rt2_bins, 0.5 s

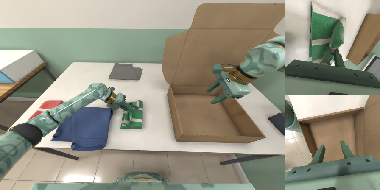R 434 -313 240, 16 14 -98, 99 0 16, 50. L 478 85 66, -1 -65 -76, -1 -76 65, 13. Base. Head 0 49. Camera 154 0 566, 66 0 -75, 0 -100 0

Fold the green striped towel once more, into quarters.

0 128 128 128 128 128 128 139 128 139 112 110 128 129 240 128 128 128 128 128
